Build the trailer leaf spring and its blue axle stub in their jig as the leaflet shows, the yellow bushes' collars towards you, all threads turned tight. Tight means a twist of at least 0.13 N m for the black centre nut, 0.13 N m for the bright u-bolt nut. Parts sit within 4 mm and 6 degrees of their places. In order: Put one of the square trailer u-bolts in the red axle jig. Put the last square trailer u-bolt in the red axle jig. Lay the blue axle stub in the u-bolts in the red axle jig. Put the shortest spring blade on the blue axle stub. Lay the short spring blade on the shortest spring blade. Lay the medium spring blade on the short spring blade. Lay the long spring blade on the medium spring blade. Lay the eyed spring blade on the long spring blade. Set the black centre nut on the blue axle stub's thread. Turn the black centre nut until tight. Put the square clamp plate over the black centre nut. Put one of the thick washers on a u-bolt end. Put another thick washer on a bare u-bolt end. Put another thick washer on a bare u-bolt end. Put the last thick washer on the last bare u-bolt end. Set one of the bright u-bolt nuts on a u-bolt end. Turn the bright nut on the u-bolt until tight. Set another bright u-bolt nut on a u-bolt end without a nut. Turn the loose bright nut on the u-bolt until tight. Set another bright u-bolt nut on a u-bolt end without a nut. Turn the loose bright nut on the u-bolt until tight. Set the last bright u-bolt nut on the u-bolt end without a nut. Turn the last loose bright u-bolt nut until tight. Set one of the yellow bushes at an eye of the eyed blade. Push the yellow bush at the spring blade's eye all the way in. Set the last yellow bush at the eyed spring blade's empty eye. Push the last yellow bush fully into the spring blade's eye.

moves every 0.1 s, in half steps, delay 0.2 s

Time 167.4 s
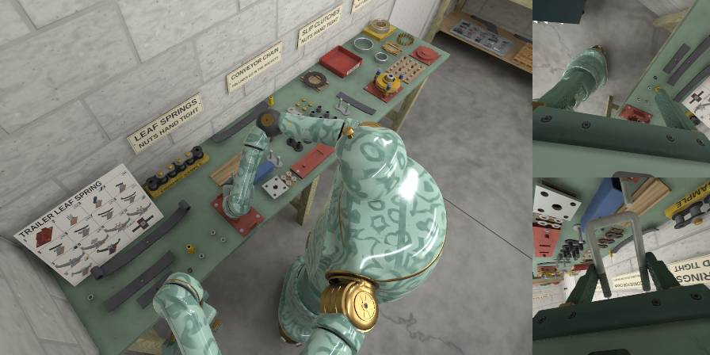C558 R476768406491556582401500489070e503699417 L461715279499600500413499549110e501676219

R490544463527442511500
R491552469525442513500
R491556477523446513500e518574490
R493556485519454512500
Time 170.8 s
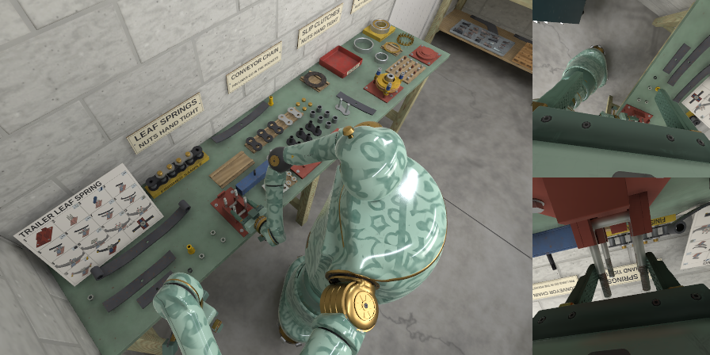C558 R472799397432526569429500430070e515735410 L461715279499600500413499549110e501676219

R502508500e511512502
R502506502e509512502
Re505508503
R500504502
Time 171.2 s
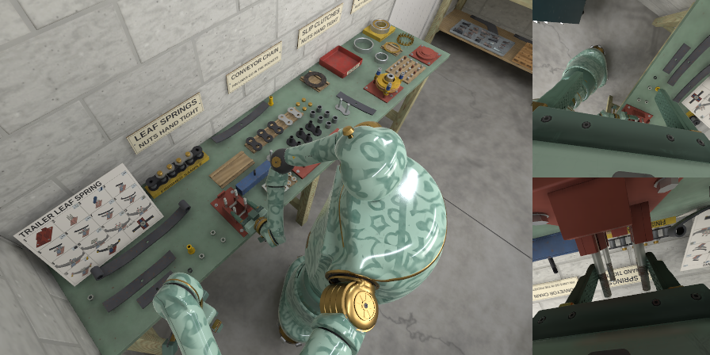C558 R472801397432526569429500430070e517737411 L461715279499600500413499549110e501676219

R500500500
hold
hold
hold
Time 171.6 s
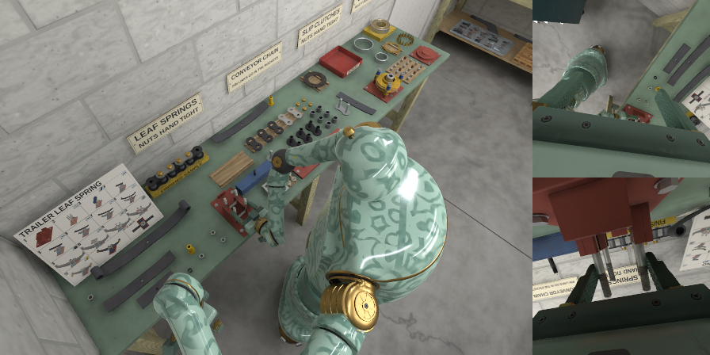C558 R472801397432526569429500430070e517738411 L461715279499600500413499549110e501676219

hold
hold
R500498502500502500514
R500494502e506504509
R502478502500500500500e511504524
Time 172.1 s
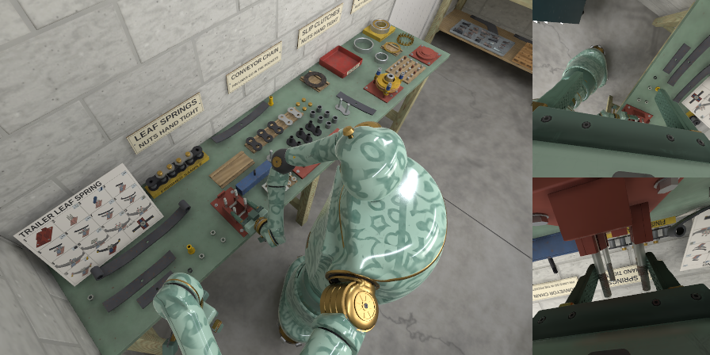C558 R472801397433526569428500430084e517738411 L461715279499600500413499549110e501676219

R502460500498500498500e509498533
R505442503492510493500e508494539
R505430505487522488500e499484535
R506436509481532486500e469448517
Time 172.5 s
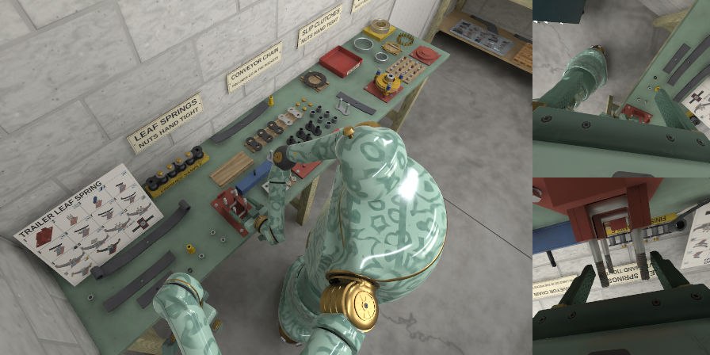C558 R472794397435529570427500432084e519737417 L461715279499600500413499549110e501676219

R507448513474538483470e445412501
R516464525470546482500e451404510
R524480546465552481500e474416532
R529494561460554484500e495430554
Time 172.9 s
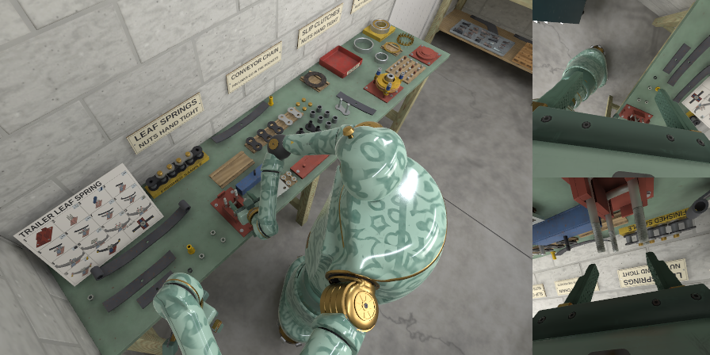C558 R474782400459549577412499453054e511723420 L460715279499600501413499549110e501676219

R529502570456554487500e516450574
R529508570457552491500
R529508568456552495500
R526506566457552501500
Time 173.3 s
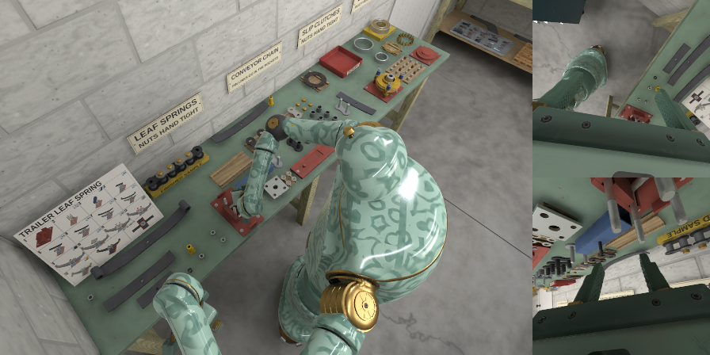C558 R480782413492573567401500489054e514713435 L461715279500600500413499550110e501676219

R524506566458552505500e575508582
R522506565458552507500
R522504565459552511500
R517504562461552517500
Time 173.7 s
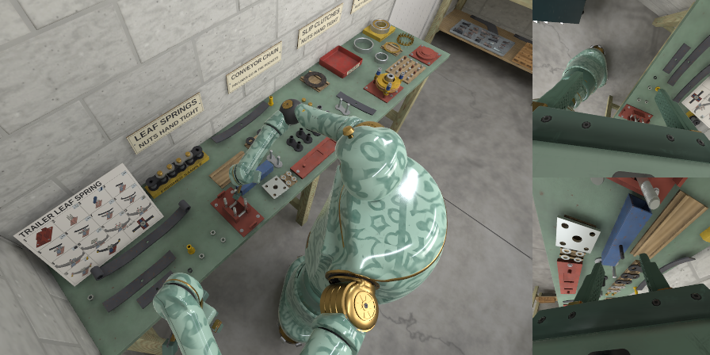C558 R484784426511591540404500527054e528713452 L461715279499600501413499549110e501675219

R515508560461552520500
R512516549466548522500
R507526533470544523500
R501532516477534519500
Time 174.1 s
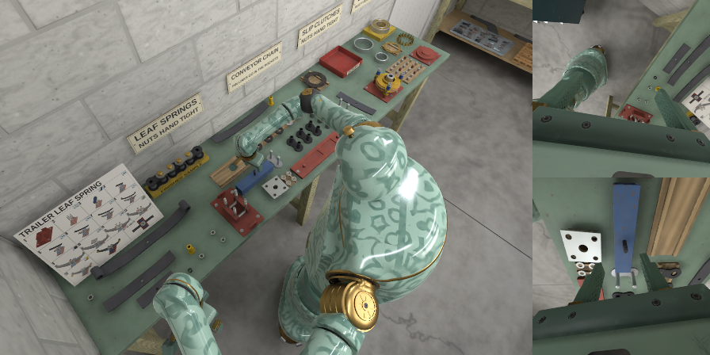C558 R487785439507599510420500560054e546713464 L461715279499600501413499549110e501675219

R499532506488518511500
R500522502
R500508500500502500500
hold
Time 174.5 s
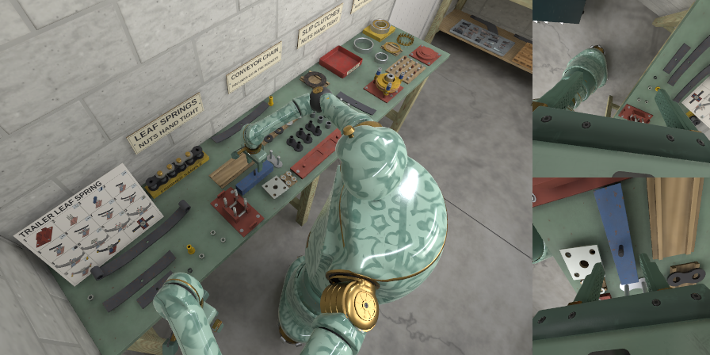C558 R487791441499600499430501572054e552715466 L461715279499600501413499549110e501675219

hold
R502500500
hold
R502508500
R500522498
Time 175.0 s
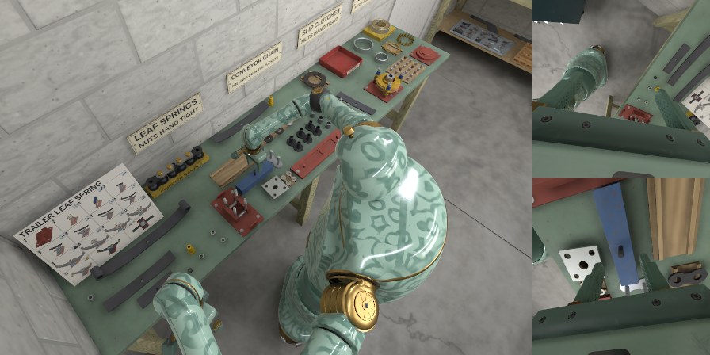C558 R487792441500600499431501572054e552716466 L461715279499600500413499549110e501675219

R500544498500498502500
R500566498
R502570498
R502558498
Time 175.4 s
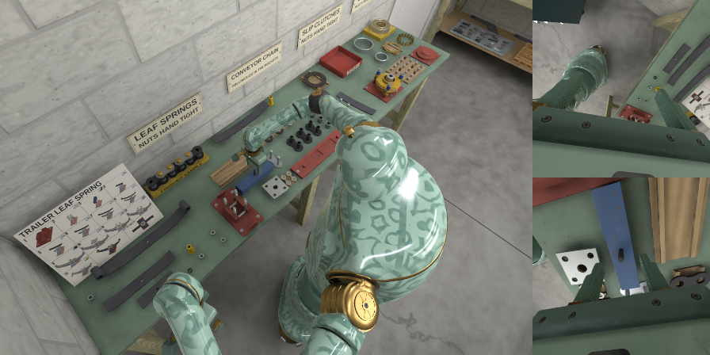C558 R487798441499600499430500572054e551720464 L461715279499600500413499550110e501675219

R502540500
R500526500
R500516500
hold
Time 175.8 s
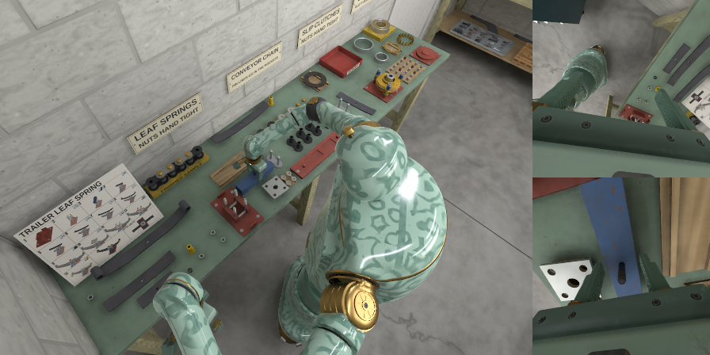C558 R487809441499600499430500572054e550724461 L461715279499600500413499549110e501675219

hold
R502498500500500500460
R500498500500500500460
R500498500500500500460
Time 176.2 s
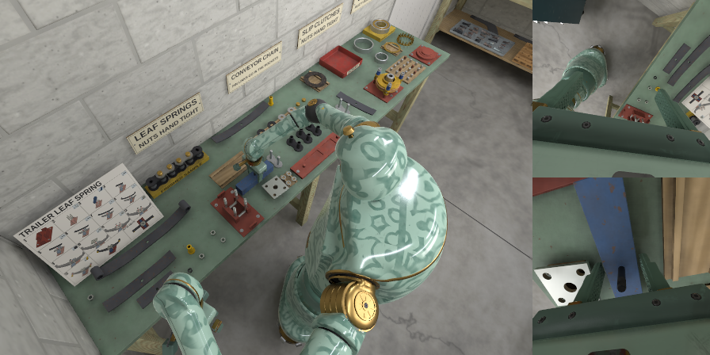C558 R486811441499600499430500572054e550725461 L461715279499600500413499549110e501675219

R500498500500500500490
R500498500500500500490
R500498500500500500490
hold
hold
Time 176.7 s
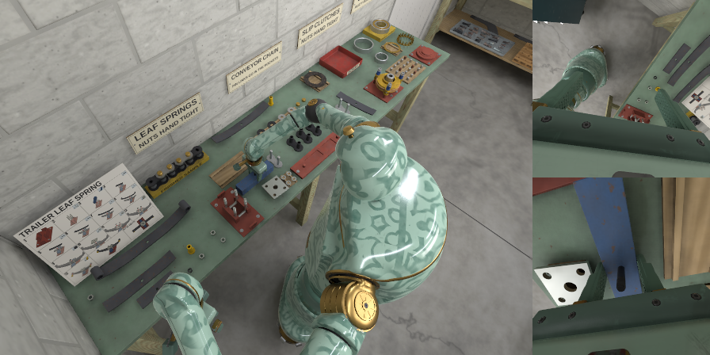C558 R487811441499600499430500572045e549725461 L461715279499600500413499549110e501675219

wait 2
R500480500
R500456500500502500500
R498418500500514502500
R500384498500526502500
R498372498500532502500
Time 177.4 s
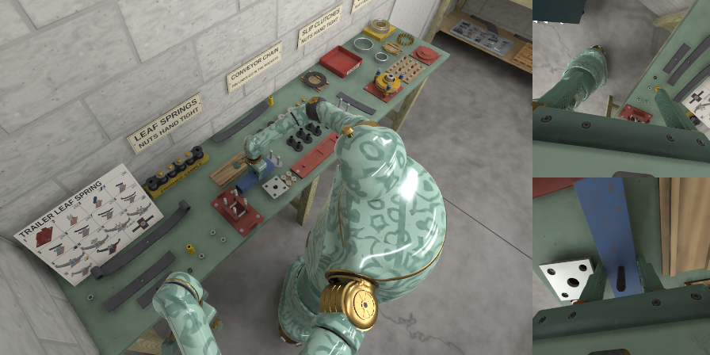C558 R487804441499600499433500574045e551721463 L460715279500600500413499549110e501675219

R498374500498534500500
R498380500498534500500
R498378500500534502500
R500378500500534502500
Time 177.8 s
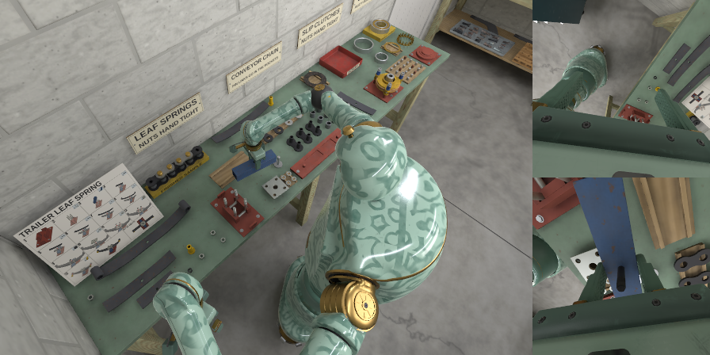C558 R487779441499600498453501588045e553710468 L460715279500600500413499549110e501675219

R500376498500534502500
R497378496500536502500
R496380491500536502500
R493392475498538500500
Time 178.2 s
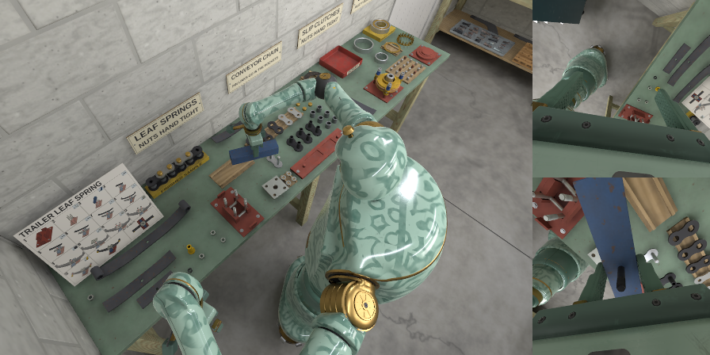C558 R487756440499600499476501597045e554700470 L461715279500600500413499549110e501675219

R487406458500538500500
R482430434500538502500
R478450415500538502500
R475474399500538502500
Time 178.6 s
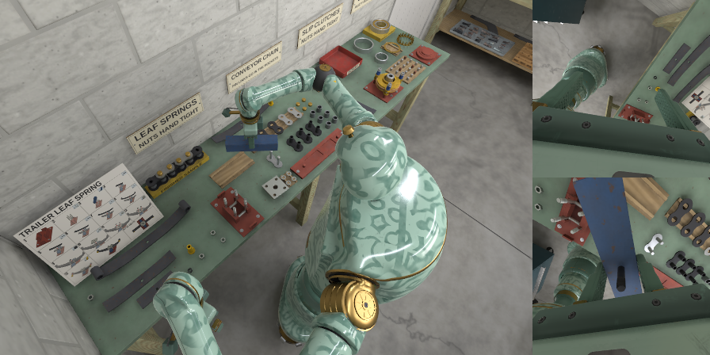C558 R486738432500600499504501600045e548691469 L461715279499600500413499549110e501675219

R474494397500536500500
R476520407498536500500
R482540424498536500500
R489564447500538500500
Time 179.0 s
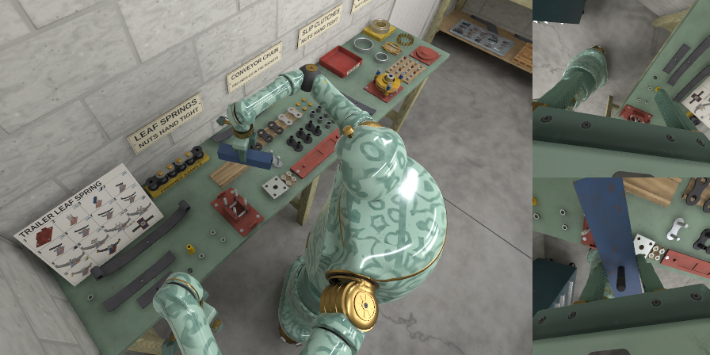C558 R480738412500600499531502595045e534687461 L460715279500600500413499549110e501675219

R493582467500538500500
R498596482500536500500
R501602494500534500500
R502598500500532500500
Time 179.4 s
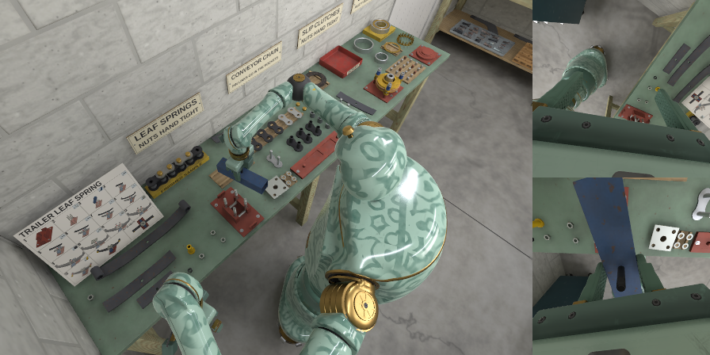C558 R478756404500600499556501583045e528695456 L460715279499600500413499550110e501675219

R502588502500528500500
R502562502500518500500
R502536502
R502512502
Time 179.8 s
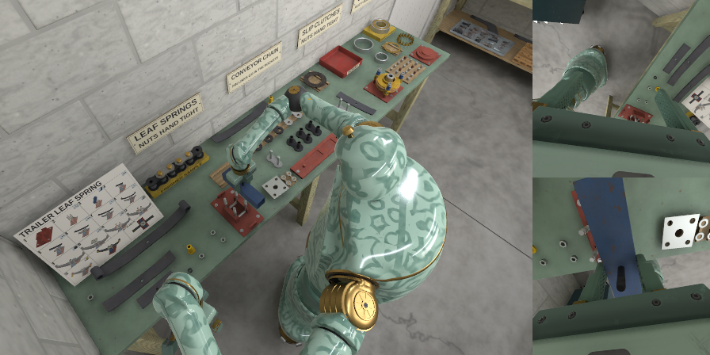C558 R478775404500600499571501570045e528705454 L460715279499600500413499549110e501675219

hold
hold
hold
R486494493
R472494485
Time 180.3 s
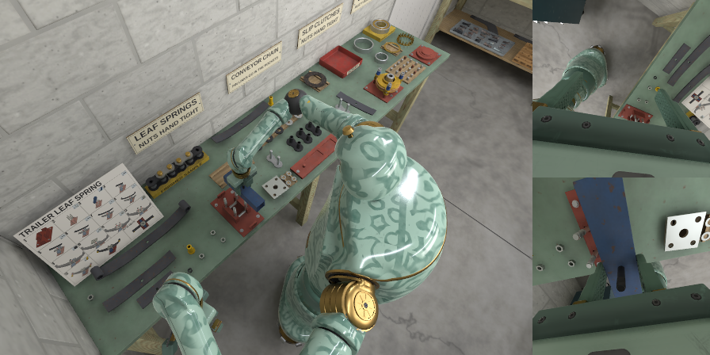C558 R478778404500600499571501570045e528707454 L460715279499600500413499549110e501675219

R461496480
R457498479500500502500
R468504482
R486512491
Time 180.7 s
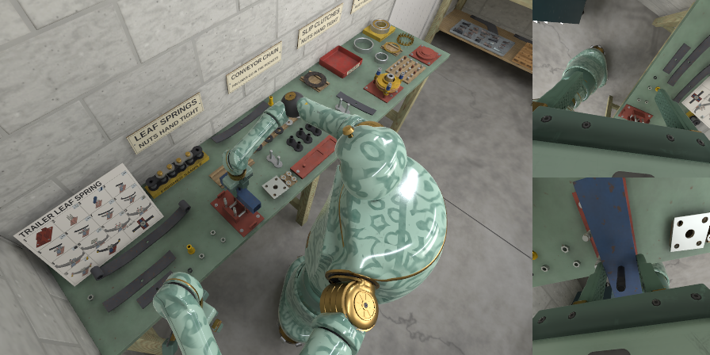C558 R472778401500600498571501570045e523708449 L460715279500600500413499549110e501675219

R498518498
R502522500
R502530500
R502538500
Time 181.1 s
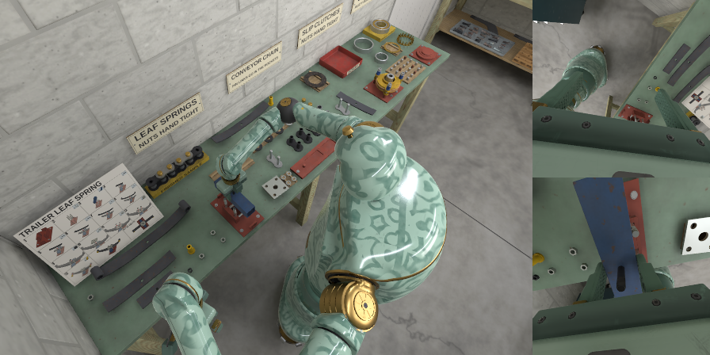C558 R468782399499600498572502570045e521711446 L460715279499600500413499550110e501675219

R502542500
R502540500
R502532500
R502520500
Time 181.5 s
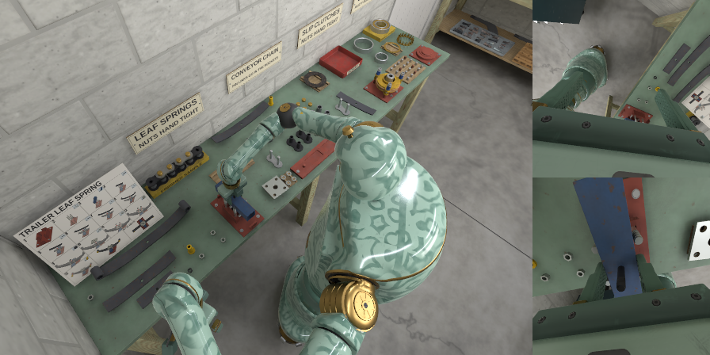C558 R468792399499600499572502570045e521717444 L460715279500600500413499549110e501675219

R502506498
hold
R502492500
hold
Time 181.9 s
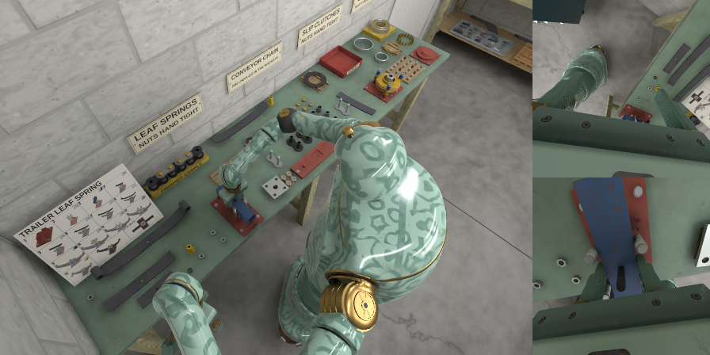C558 R468797399499600499572502570045e522719443 L460715279500600500413499549110e501675219

hold
R500496498
R500500498
R500500498
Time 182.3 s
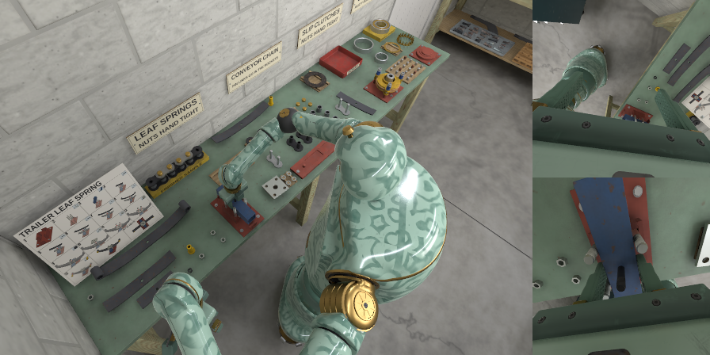C558 R468797399499600499572502570045e522719443 L460715279500600500413499549110e501675219

R502498500
R502496500
R504496501
hold
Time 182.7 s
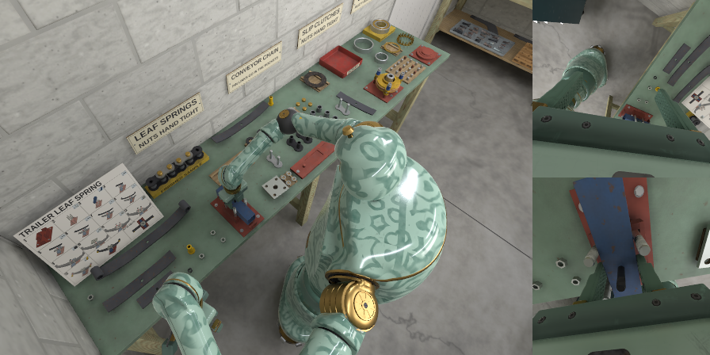C558 R468799399499600499572502570045e522720442 L460715279500600500413499549110e501675219

hold
R502494502
hold
R502496500
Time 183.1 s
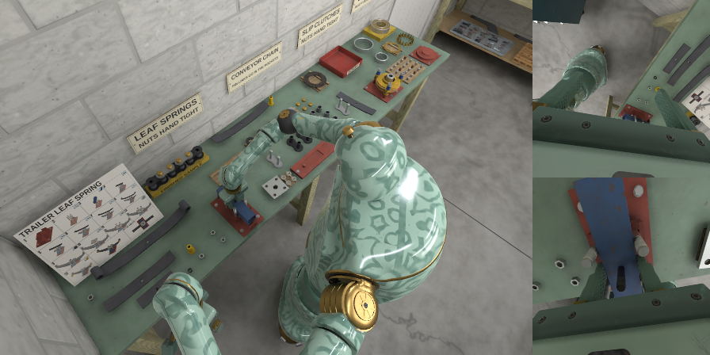C558 R468799399499600498572502570045e522720442 L460715279500600500413499549110e501675219

R502498500502500500500
R502500500505500503500
R502500500508500507500
R502502498
R502502500502500502500
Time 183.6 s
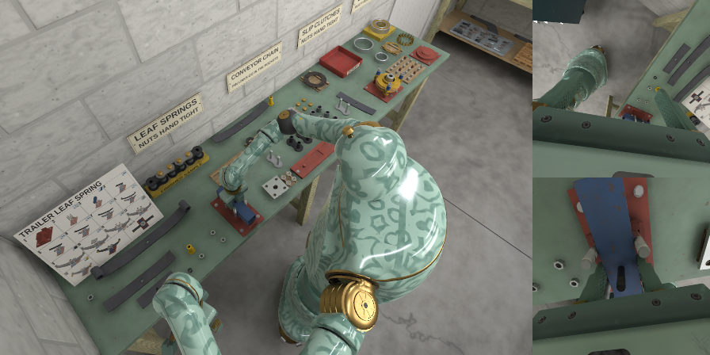C558 R468800399497600501572501570045e522720442 L460715279500600500413499549110e501675219

R502502500
R504500497
R505500497
R504500497
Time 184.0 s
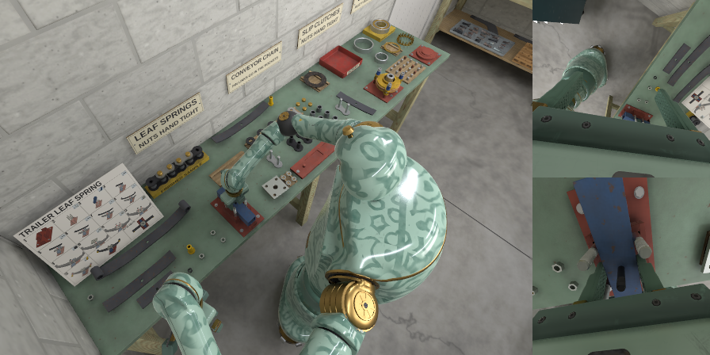C558 R468802399496600502572501570045e522721441 L460715279500600500413499549110e501675219

R502502498
R502502500500500498500
R502502500495500497500
R500502500493500495500
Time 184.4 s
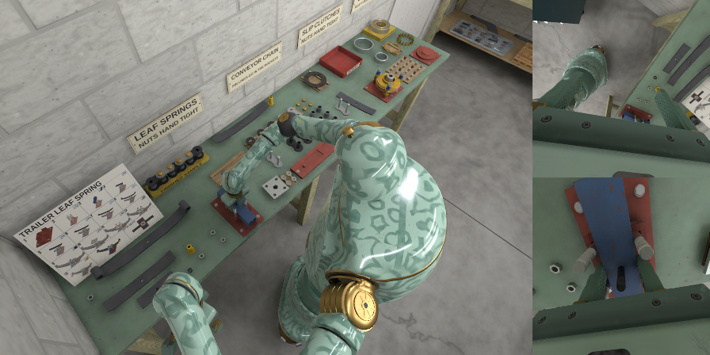C558 R468804399496600502572501570045e522722440 L460715279500600500413499550110e501675219

R500502500495500495500
R500500500
hold
hold
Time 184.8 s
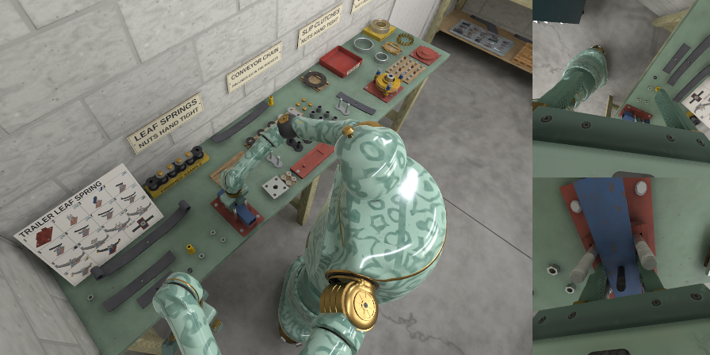C558 R468806399499600499572501570045e522723440 L460715279499600500413499550110e501675219

hold
R502502500500500500511
R502498500
R502482502
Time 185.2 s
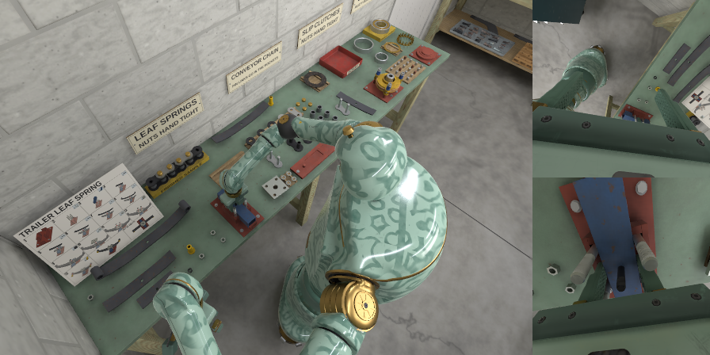C558 R468806399499600498572502570056e522724440 L461715279499600500413499549110e501675219

R500460502
R500430502
R502406502502498500500
R510394510502484500500
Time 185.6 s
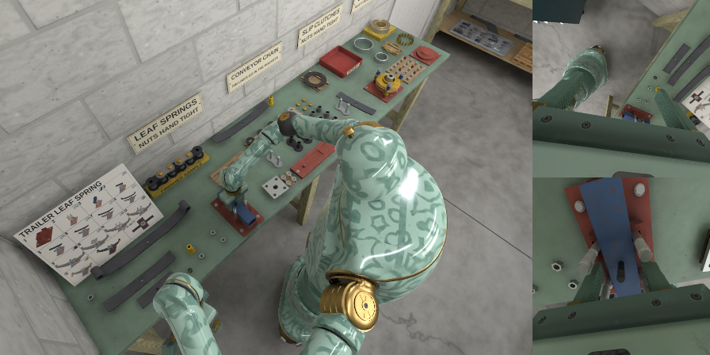C558 R468798399499600498572502570056e522719442 L461715279500600500413499549110e501675219

R520396518500466498500
R529402533500456498500
R538408543500450498500
R543410550500448498500
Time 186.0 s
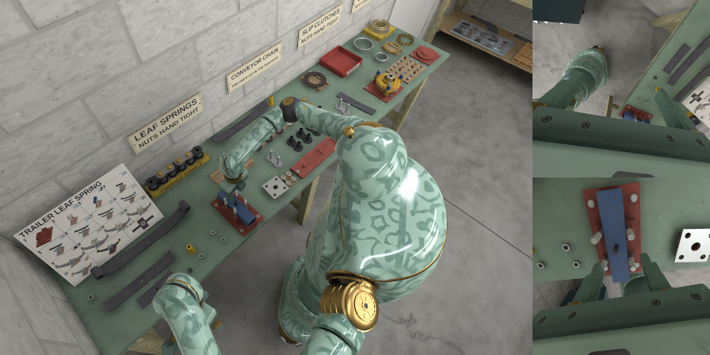C558 R472777403499600499556502583056e525708451 L461715279500600501413499549110e501675219

R545410550500448498500
R545410550502448498500
R545412550502448498500
R543412550500448498500
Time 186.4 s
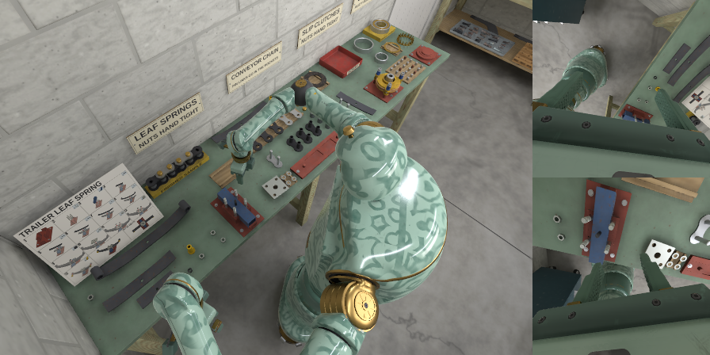C558 R481758413499600499522501597056e535698461 L461715279500600501413499549110e501675219

R543412550500448498500
R543412550502448498500
R545412548502448498500
R545410548500448498500
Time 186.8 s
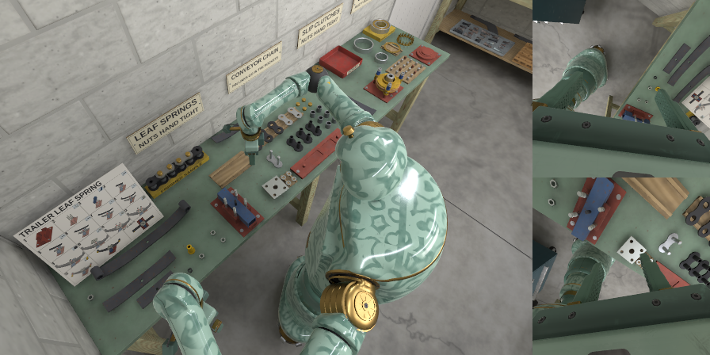C558 R490740423499600499486501599056e547690468 L461715279500600501413499549110e501675219

R543412550500448498500
R541418547500452498500
R537426541502458498500
R527444529502472500500
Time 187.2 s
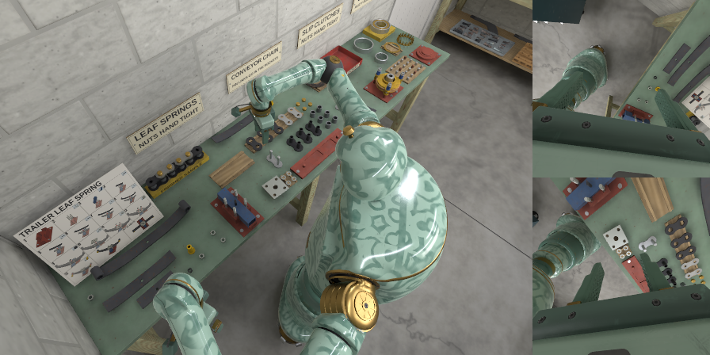C558 R498722433499600498451501587056e558684472 L461715279499600501413499549110e501675219

R516466519
R508484509500496498500
hold
hold
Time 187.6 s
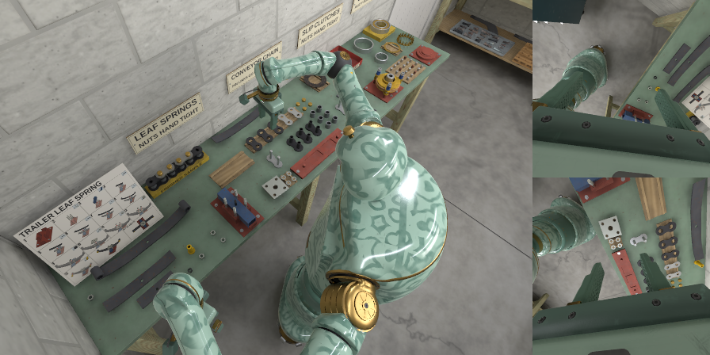C558 R502714437499600499441500580056e562681473 L461715279499600500413499549110e501675219

hold
B502500499
B507501498
B512503496
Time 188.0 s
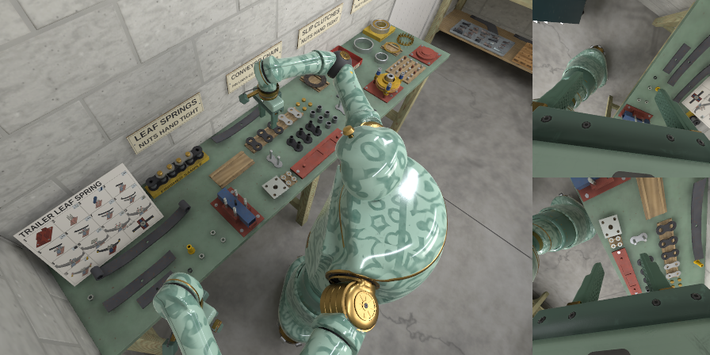C558 R502714437499600499440501580056e562681473 L461715279499600500413499550110e501675219

B514504495
B512503496
hold
R506498501
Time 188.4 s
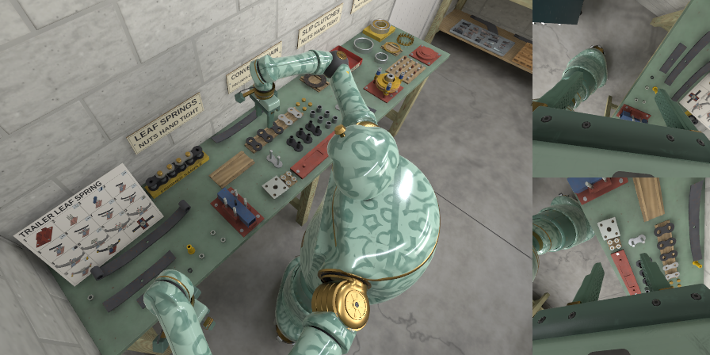C558 R498714438500600499441501581056e558681473 L454715280500600500414499551110e495675220

hold
hold
hold
hold
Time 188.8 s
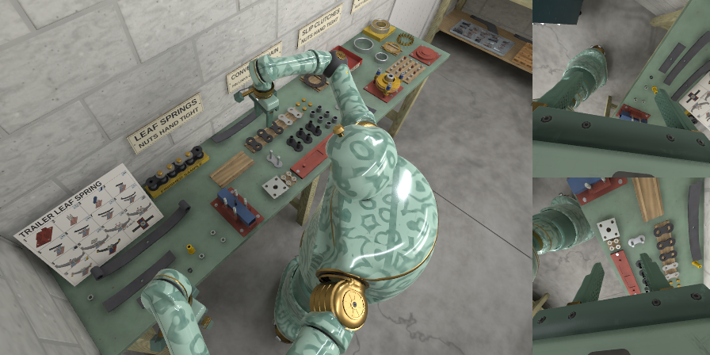C558 R499714439499600499441501581056e558681473 L455714281499600500414499551110e494675220

hold
hold
R502500500 L502500500
R500508500e500506500 L500508500e498512500
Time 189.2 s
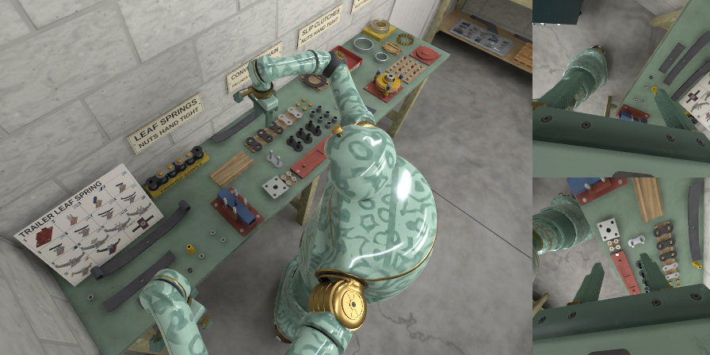C558 R498714439499600499441501581056e558681473 L454714281499600500414499551110e494675220

R500520500e498518500 L498520500e494526501
R500532500e498530502 L500532500e494540499
R498540500e498534502 L500540500e494544499
R500548500e498540502 L500548500e496548499
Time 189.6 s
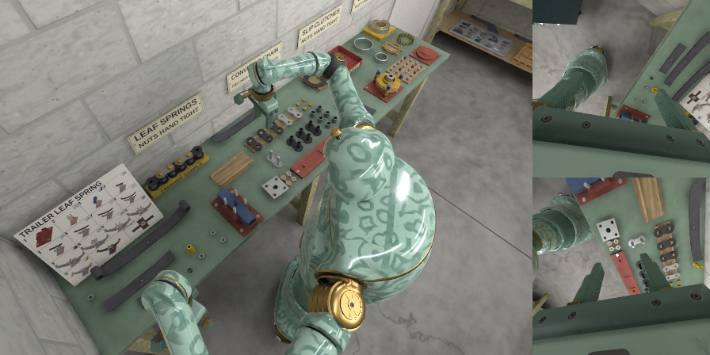C558 R498718439499600499441501581056e558684473 L454718281499600501414499551110e494680220

R500546500e496544503 L500548500e494550499
R500542500e496544503 L500544500e494548499
R500538500e496538503 L500536500e494544499
R500532500e496534503 L502532500500500498500e494538501
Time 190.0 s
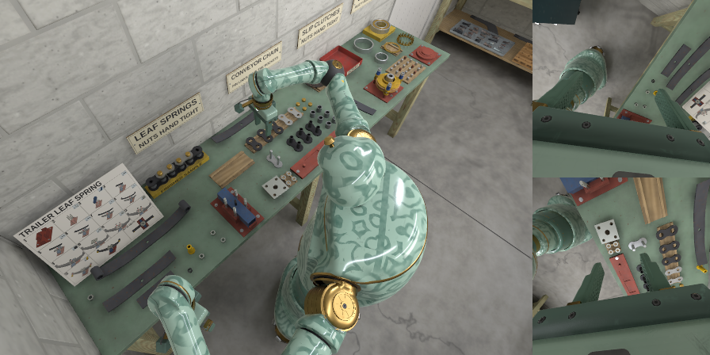C558 R498728439500600499441501581056e558693474 L454729281499600501414499551110e492690220

R500538500e496540503 L502538500e494544499
R502544500500500498500e495546505 L500544500e494552499
R500550500e495550505 L500548500e493556497
R500548500e495550505 L500546500e493554497
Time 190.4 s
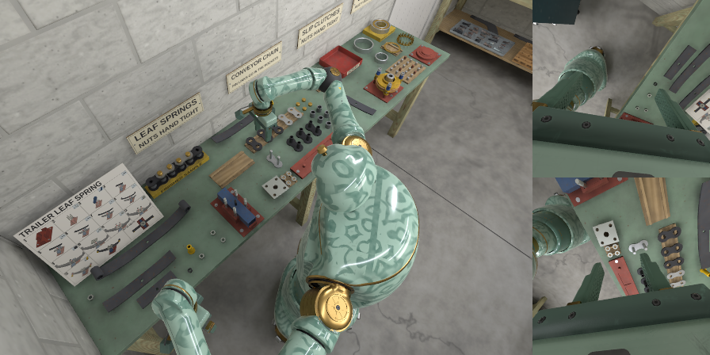C558 R498736439500600499441501581056e557702475 L454737281500600500414500551110e491700220

R500544500e497548505 L500544500e491554498
R502540500e497546505 L500542500e492550500
R502540500e497546505 L502542500e493550497
R500542500e497546505 L502542500e493550497
